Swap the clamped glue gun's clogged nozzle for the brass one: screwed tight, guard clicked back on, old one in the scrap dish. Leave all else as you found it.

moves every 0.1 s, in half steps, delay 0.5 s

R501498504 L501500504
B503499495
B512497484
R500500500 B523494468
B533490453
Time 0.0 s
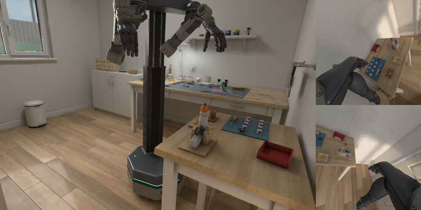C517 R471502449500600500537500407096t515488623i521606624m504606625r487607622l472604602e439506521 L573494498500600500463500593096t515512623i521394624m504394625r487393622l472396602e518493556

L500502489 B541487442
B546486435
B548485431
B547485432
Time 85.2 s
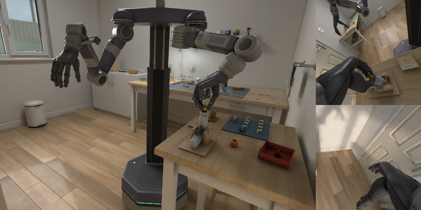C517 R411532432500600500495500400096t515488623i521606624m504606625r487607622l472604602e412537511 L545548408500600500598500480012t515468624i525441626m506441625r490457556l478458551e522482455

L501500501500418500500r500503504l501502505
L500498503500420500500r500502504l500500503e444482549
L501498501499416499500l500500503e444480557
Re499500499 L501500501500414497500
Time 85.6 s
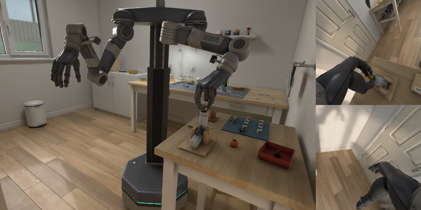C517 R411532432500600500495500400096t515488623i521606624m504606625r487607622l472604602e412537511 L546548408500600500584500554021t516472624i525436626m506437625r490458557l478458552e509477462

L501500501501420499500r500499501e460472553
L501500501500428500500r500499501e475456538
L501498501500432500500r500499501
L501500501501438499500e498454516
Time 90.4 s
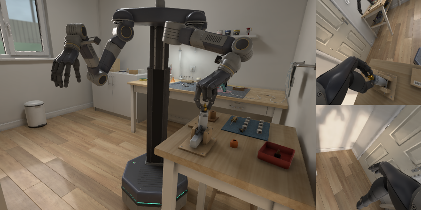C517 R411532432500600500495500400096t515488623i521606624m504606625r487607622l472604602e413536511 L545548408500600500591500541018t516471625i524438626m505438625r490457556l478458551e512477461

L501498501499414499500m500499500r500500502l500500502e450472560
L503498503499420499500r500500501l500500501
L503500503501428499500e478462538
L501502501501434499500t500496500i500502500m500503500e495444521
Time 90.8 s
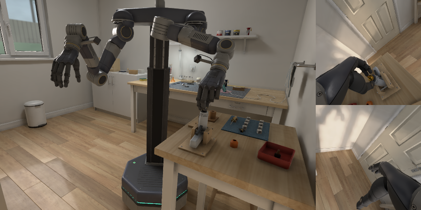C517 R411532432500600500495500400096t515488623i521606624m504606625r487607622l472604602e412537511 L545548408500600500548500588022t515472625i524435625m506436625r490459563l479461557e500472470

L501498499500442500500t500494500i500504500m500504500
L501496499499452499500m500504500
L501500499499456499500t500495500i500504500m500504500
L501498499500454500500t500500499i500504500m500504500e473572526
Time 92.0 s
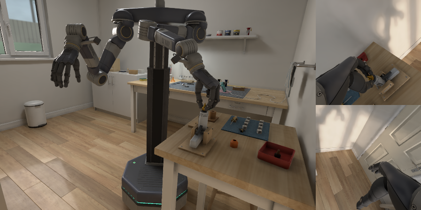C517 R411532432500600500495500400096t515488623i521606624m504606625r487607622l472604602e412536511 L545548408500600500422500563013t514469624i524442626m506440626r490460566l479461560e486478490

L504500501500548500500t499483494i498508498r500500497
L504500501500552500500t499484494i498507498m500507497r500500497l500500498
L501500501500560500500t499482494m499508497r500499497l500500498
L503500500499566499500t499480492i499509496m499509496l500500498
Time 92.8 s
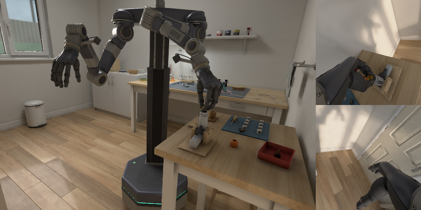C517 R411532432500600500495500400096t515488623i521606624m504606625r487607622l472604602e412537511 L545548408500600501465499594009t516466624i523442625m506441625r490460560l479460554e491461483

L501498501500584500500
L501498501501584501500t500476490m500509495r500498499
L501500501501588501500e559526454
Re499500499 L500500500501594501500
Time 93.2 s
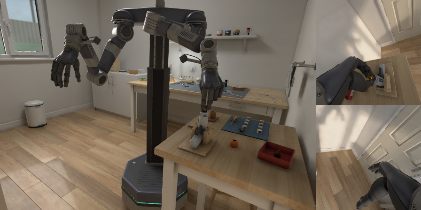C517 R411532432500600500495500400096t515488623i521606624m504606625r487607622l472604602e412537510 L545548408501600500525500597009t515466624i523442625m506442625r491459557l479459552e499470472

L501498501501602501500
L500498503500608500500
L500498503500602500500
L500498503503582500500t499477491i498512496m499509496e544520482
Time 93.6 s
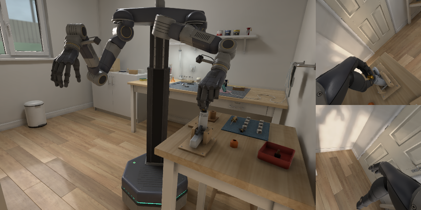C517 R411532432500600500495500400096t515488623i521606624m504606625r487607622l472604602e412537511 L546548408501600500578500563009t515466624i523442625m506442625r490457556l478458551e511474461

L501498504503552500500t499485495i499508498m499506498
L501498504501502499500t500497499i500502499m500502499
L499500504501456499500t501502500i500499499m501499499
L499500504500422500500t501503500i499498499m501498499e464482515
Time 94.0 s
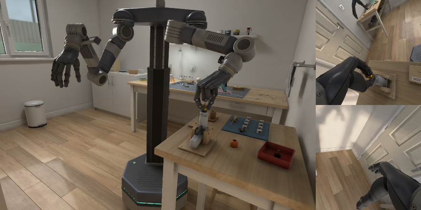C517 R412532432500600500495500400096t515488623i521606624m504606625r487607622l472604602e412536511 L546548408500600499600500492009t515465624i523441625m507442624r490457556l478458551e523481455

Re501498499 L500498503500402500500t501503500i499497500m500497500
L501500504501396499500t501503500i500497501m500496501e442468529
L500500506501400499500i500498500
L500498503500410500500i500499500r500501502l500501501e441472537
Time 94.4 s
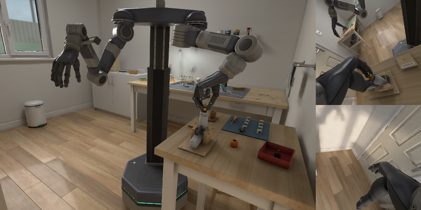C517 R412532432500600500495500400096t515488623i521606624m504606625r487607622l472604602e412537511 L546548408500600499596500472011t514466624i524440625m506441625r490457556l478458551e524481454

L503498503500416500500i500499500m500499500r500502506l501502505
L503500503500420500500r500501504
L503500503500420500500l500501503e444482552
Re499500499 L501500501500416500500r500500502l500500502
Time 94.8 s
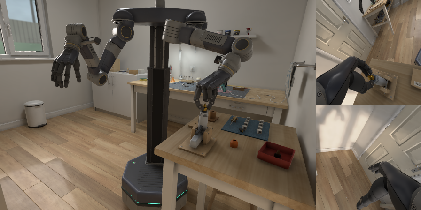C517 R412532432500600500495500400096t515488623i521606624m504606625r487607622l472604602e412537510 L545548408500600500590500543018t515470624i523436625m507437625r490457556l478458551e512475461

L501500501500414497500m499499500e455472557
Re496502496 L500500503501422499500r500500502l500500502
L501496501501428499500r500500502
L504500501501434499500r500500502l500500502e493450521
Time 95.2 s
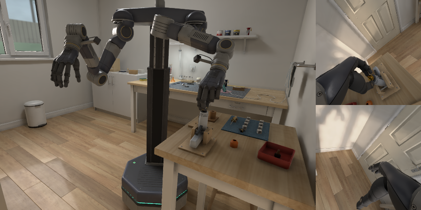C517 R411532432500600500495500400096t515488623i521606624m504606625r487607622l472604602e413536511 L545548408500600500546500589020t515471624i523436625m507436625r490458561l479460555e500471470

L503500500499444499500
L500498497499452499500r500501501l501500501e490492518
L500500500499454499500r500501501
L503498500500454500500r500501501l501500501e468578533
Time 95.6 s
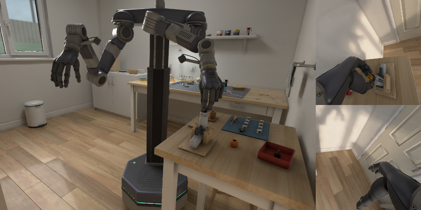C517 R411532432500600500495500400096t515488623i521606624m504606625r487607622l472604602e412536511 L545548408500600501486499599021t515471624i523436625m506435625r490458563l478461557e492463481

L504498501500454500500t500495500i500505500m500504500r500501501e474596531
L504500504500450500500
L503500503500450500500i500505500m500504500
L504498501500470500500t500501500i500505500m500504500
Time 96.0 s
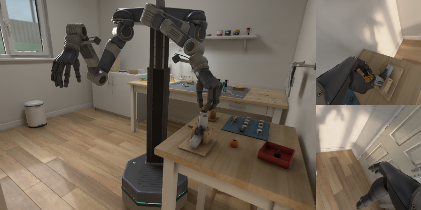C517 R412532432500600500495500400096t515488623i521606624m504606625r487607622l472604602e412536511 L545548408500600501451499587021t515471624i523436625m506435625r490459564l478461559e491458484

L504498501500490500500i500500499m500504500
Li500499500m500504500
Lt500499500i500501500m501500500
L501500501499506501500t501489497i499506498m500503498r500500499l500500499
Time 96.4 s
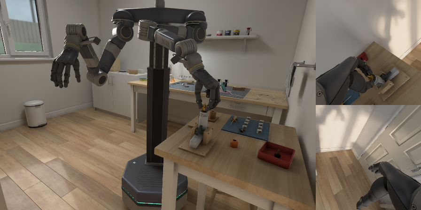C517 R411532432500600500495500400096t515488623i521606624m504606625r487607622l472604602e412537511 L545548408500600501421500562014t515468624i524439626m506439625r490460566l479461560e486478490

L501500501499526501500t502484495i499509497m500505497r500500497l500500497
L501500501499544501500t501487496i499507498e503446489
L501500501500550500500t501486496i499507498m500505498r500500497l501500497e513418476
L501500501500548500500t501484495i498508497m499507497r500500497
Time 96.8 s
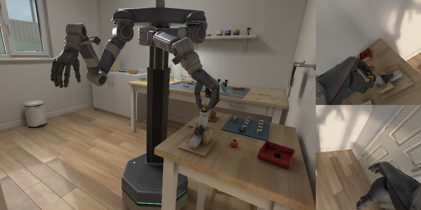C517 R411532432500600500495500400096t515488623i521606624m504606625r487607622l472604602e412537511 L546548408501600501416500554014t515470625i524440626m506442625r490460566l479461560e486480490

L501500501500546500500r500500497l501499498e524440471
L501500501500546500500t502483494i498508497r500500497l500500498e517476478
L503500503500550500500m500507497l500500498
L503500503500560500500t502484495r500499497l500500498
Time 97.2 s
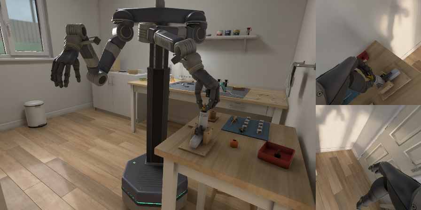C517 R411532432500600500495500400096t515488623i521606624m504606625r487607622l472604602e413536511 L545548408500600500431500572010t515467624i524442625m506442625r490460563l479461557e487469488

L501498501500566500500
L501498501500570500500t501482494i498509497l500499498e519534465
L501498501499578501500t500485495i498508497r499499499
L501498501499584501500e549530441
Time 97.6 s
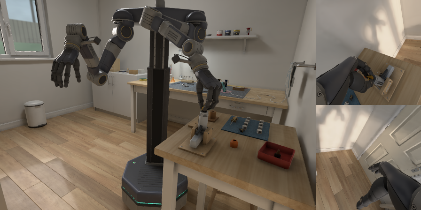C517 R411532432500600500495500400096t515488623i521606624m504606625r487607622l472604602e412536511 L545548408500600500459500591009t515467624i524443625m505443624r490460560l479460554e491461483

L501498501500584500500r500499499l500499499
L501498501500584500500t501482494i498509497r500498499e555520444
L501498501500584500500t501479493i498510497m500508496
L501498501499586501500t501477491i498511496m500509495e559518454
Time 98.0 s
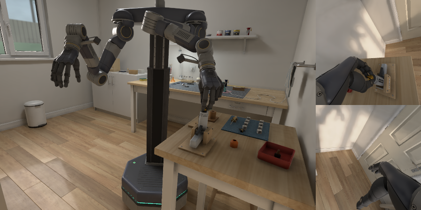C517 R411532432500600500495500400096t515488623i521606624m504606625r487607622l472604602e413536511 L545548408501600501508499600009t515466624i524442625m505442625r490459557l479459552e496469475

L501500501500592500500
L501500501501598501500e566528461
L501498501501604501500m500510495
L501498501500604500500e557522473
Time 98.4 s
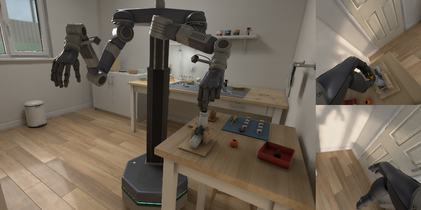C517 R411532432500600500495500400096t515488623i521606624m504606625r487607622l472604602e412536511 L545548408501600500566500575009t515467624i524443625m506443625r490457556l478458551e507474464

L501498501500584500500
L501498501500554500500t501484495i498507498m500507497
L500498503499506499500t500495499i499502499m500502499
L500500503499458499500t500501500i500499500m500499500
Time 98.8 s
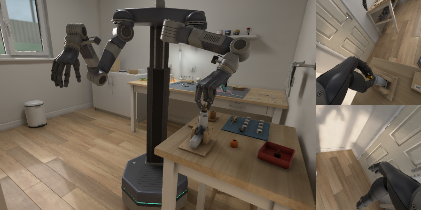C517 R411532432500600500495500400096t515488623i521606624m504606625r487607622l472604602e413536511 L545548408500600500599500514009t515466624i524443625m506442625r490457556l478458551e520480456

L501500501500422500500t500502500i500498500m500498500e470480512
L501498501500402500500t501503500i500497500m500497500
L500498503500396500500t501503500i500497500m500496500e442468529
L500500503500400500500i500497500
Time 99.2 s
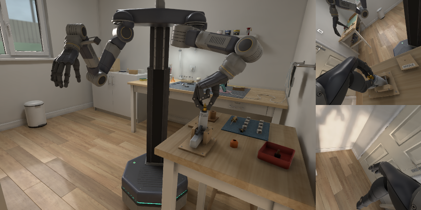C517 R411532432500600500495500400096t515488623i521606624m504606625r487607622l472604602e412537510 L545548408499600500593500462010t515467624i524442626m506442625r490457556l478458551e525482454

L500498503500408500500i500497500r500501502l500501501e443474539
L501498501500414500500m500499500r500502506l501502505
L503500503501418499500m500499500r500501504l500501504e444482546
Re500500497 L503500503501420499500l500501503
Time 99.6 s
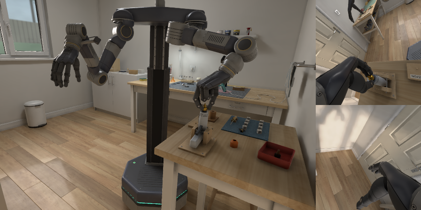C517 R412532432500600500495500400096t515488623i521606624m504606625r487607622l472604602e412537511 L546548408500600500597500523016t515470624i524439626m506439625r490457556l478458551e516477458

L501500501499416499500i499499500r500502504l500500502e448478556
L501500501499414499500
L501498501500422500500l501500502e462468550
L503500503501428499500r500500502e480458536
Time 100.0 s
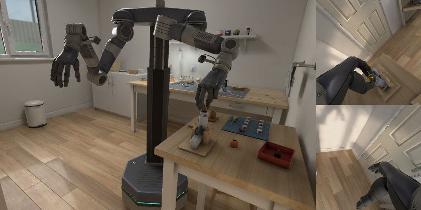C517 R411532432500600500495500400096t515488623i521606624m504606625r487607622l472604602e413536511 L545548408500600500560500580020t515471624i524436626m506436625r490459560l479460554e503472467

L503500500501432499500t500497500i500504500m500503500r500499502l501501503e494442523
L501498499499442499500t500495500i500506500m500505500e496468515
L501496499499450499500i500506500e486508520
L501500501500454500500t500495500i500506500m500505500e477548525
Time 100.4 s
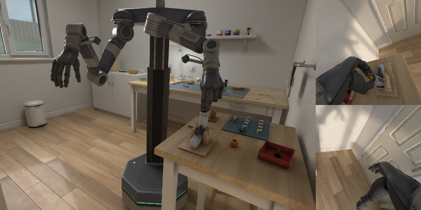C517 R411532432500600500495500400096t515488623i521606624m504606625r487607622l472604602e412537511 L545548408500600500501500600021t515471624i523435626m506436625r490461564l478460557e493467479

L501500501500454500500t500497499i500502499m500501499e473576532
L501500501500450500500t501487496i499505498m499505498r500500498l500499498e478598532
L503500503500448500500t503479492i498509496m499509495r500500497l500500497
L504498501500458500500t504477491i498511496m499511495r500500497l501500497
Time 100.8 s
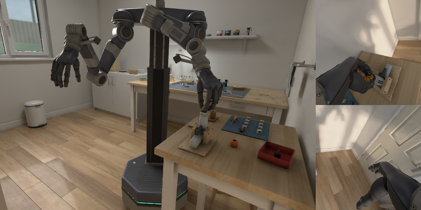C517 R412532432500600500495500400096t515488623i521606624m504606625r487607622l472604602e412536511 L545548408500600500455500590014t515468624i523439626m507439625r490460566l479461559e491460484

L504498501500498500500i498512495m500512494r500500497l501500497
L504498501499536501500m500512495r500500497
L504498501499552501500t502478491m500511495r500500497l500500498
L501498501499552501500i497511496r500500497l500500498e515432472
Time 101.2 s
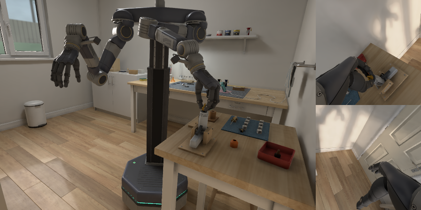C517 R411532432500600500495500400096t515488623i521606624m504606625r487607622l472604602e413536511 L545548408500600501427500568010t514466624i524442625m506440625r490460565l479461558e486478491

Re494502494 L501498501500550500500e523430466
L501498501500550500500r500499497l500499498
L503498503500556500500
L501498501500564500500
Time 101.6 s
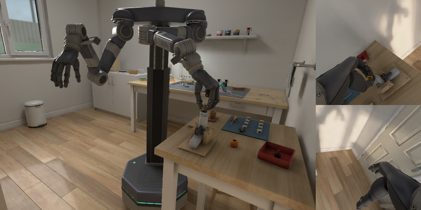C517 R411532432500600500495500400096t515488623i521606624m504606625r487607622l472604602e413536511 L545548408500600501428500569009t516466624i524443625m506441625r490460562l479461555e486477490

L501498501499568499500r499499499l500499499e520534466
L503498500499574501500
L503498500499584501500
L503498500500586500500r500498499l500499499e552524439
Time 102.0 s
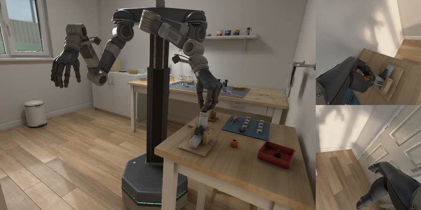C517 R411532432500600500495500400096t515488623i521606624m504606625r487607622l472604602e412536511 L545548408500600501463499593009t516465624i524442625m507441625r491460558l479460552e491464483

L501498501500584500500
L500498500499584501500e557520447
L501498501500584500500
L500498503500588500500t498477491m499509496e560520456
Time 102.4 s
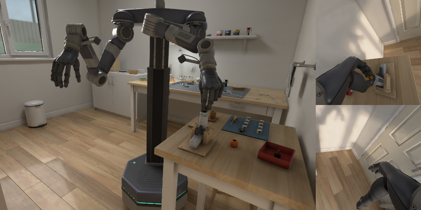C517 R411532432500600500495500400096t515488623i521606624m504606625r487607622l472604602e412537510 L545548408500600500516500599009t516466624i524442625m507441625r490459557l478459551e496472474

L500498503501596501500
L499498504501604501500
L499498504500608500500t494478491i498514494m500506496e563526470
L500496506501594501500t492479491i498515494m501504497
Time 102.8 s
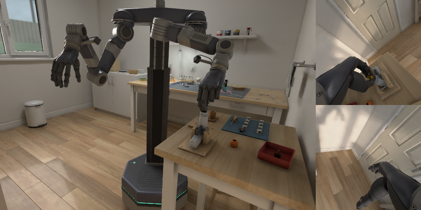C517 R412532432500600500495500400096t515488623i521606624m504606625r487607622l472604602e412536511 L546548408501600499566500575009t518466624i523442625m506443625r490457556l478458551e505475466

L498496507501572501500
L500496508500544500500t489480492m501503498
L500496508500518500500
hold
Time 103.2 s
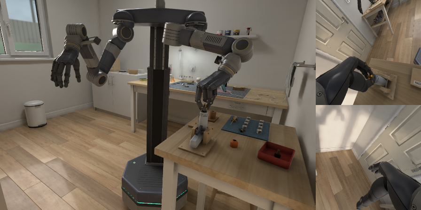C517 R412532432500600500495500400096t515488623i521606624m504606625r487607622l472604602e412537510 L546548407500600499599500513007t522465624i524440626m505446624r490457556l478458551e518481457

Lt493479491i496516494m500501499
Lt501480492i496517494m500502499
L503496509501486499500t506494499i498507498m500501500
L507498507501466499500t507508504i501497501m500501500e490488501
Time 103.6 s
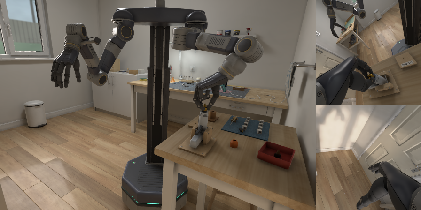C517 R412532432500600500495500400096t515488623i521606624m504606625r487607622l472604602e412536511 L546548407500600499591500458006t520464624i525439626m506447623r490457556l478458551e527485454

L508500503500442500500t507511504i501494501m500500499e480484505
L510504502501420499500t507512503i501493501m500499499e464482515
L510506504501408499500t506512503i501494500m500498499e457482519
L508508506501406499500t506518504i500492500m500491501r500502502l500501502e452484525
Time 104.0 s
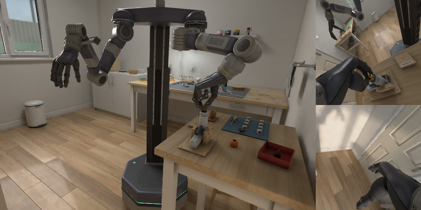C517 R411532432500600500495500400096t515488623i521606624m504606625r487607622l472604602e412536511 L544548408499600500591500458000t505454619i524444625m506446623r490457556l478458551e526485454

L507506507501410499500t509520504i499495499m500490501r500501504l500501503e446480530
Re499500499 L504508507501414499500t510520504i499498500m500492502r500503504l501502506e449482533
L500502503500420500500t504506501i499500500m500496501r500501505l500501503e447480537
L503498503500428500500t500498500r500500504l501502503
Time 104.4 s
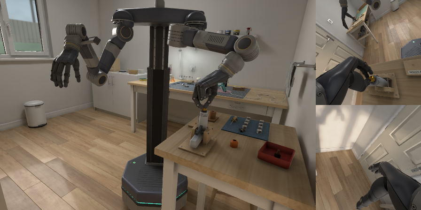C517 R411532432500600500495500400096t515488623i521606624m504606625r487607622l472604602e412537511 L545547407499600499600501503002t507457620i525438626m506444623r490457556l478458551e519480457

L504500504500440500500t498495500r500500504l501501503
L501498501499454499500r500500502
L500500503494472491500r500500502e466496533
L497500506485490479500l500500501
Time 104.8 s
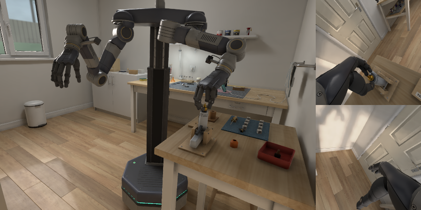C517 R412532432500600500495500400096t515488623i521606624m504606625r487607622l472604602e412537511 L545548408500600500582500557029t516477624i524432625m506434624r490459560l478459554e510477462

L496500507478498471500r500500501l500500501
L497500508476500470500
L498502507476498470500e461538566
L497504506476498470500
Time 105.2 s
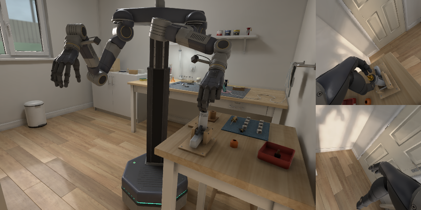C517 R411532432500600500495500400096t515488623i521606624m504606625r487607622l472604602e412537511 L545548408501600499546500589027t515475625i524432626m506433625r490460565l479461558e499474471

L497504506476498470500
L497504506476498470500
L497504506476496470500e485554579
L497504506476496470500
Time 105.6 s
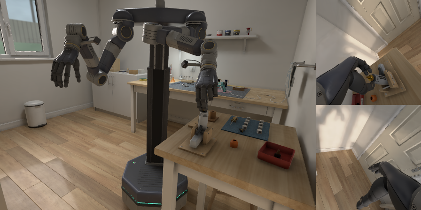C517 R411532432500600500495500400096t515488623i521606624m504606625r487607622l472604602e412536511 L545548408522596484544505589027t515474625i524432626m506433625r490460566l479461559e489481485

L499502504483496477500
L500502503493498490500
L501500501
Lt500498500i500501500
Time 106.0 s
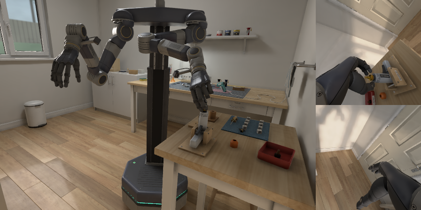C517 R411532432500600500495500400096t515488623i521606624m504606625r487607622l472604602e412536511 L545548409543584468544511589027t515474625i524432626m506433625r490459566l479461559e484493502

Lt500494500i500506500m500504500
hold
Lt500495500i500506500m500504500
Lt500495500i500506500m500505500
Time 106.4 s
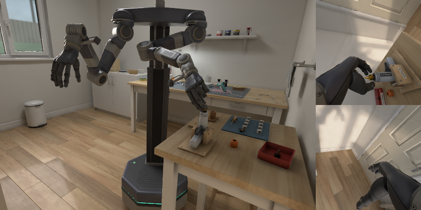C517 R411532432500600500495500400096t515488623i521606624m504606625r487607622l472604602e412536511 L545548409555575462544513589027t515474625i524432626m506433625r490459566l479461559e484498510

Lt500495500i500506500
Lt500500499i500501499m500505500
Lt500500499m500505500
Lt501488497i499507498m500503499
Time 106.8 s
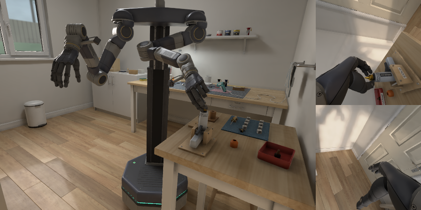C517 R411532432500600500495500400096t515488623i521606624m504606625r487607622l472604602e412536511 L545548409554575462544513589018t515469625i524437626m506436625r490459566l479461559e484498510

Lt502475492i498513497m500507496r500500497l500499498
Lt503470489i497515495m499510494l501500497
L503502503500510500500i496515494r500500497l501500497
L504502501500526500500t504470487i496518493m500509496r500500497l501499498
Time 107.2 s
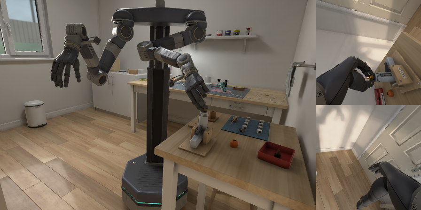C517 R411532432500600500495500400096t515488623i521606624m504606625r487607622l472604602e412536511 L545548409554575462544513589013t515469625i524440626m506441626r490459566l479461559e484498510

L506502503500536500500t505467484i496520492m500510495r500500497l500500498e534572498
L504502504500538500500t505464482i495521491m500511494r500500497l500500498
L504502504500540500500t504465482r500500497l500500498
L503502503500540500500i497524489l500499498e543552472
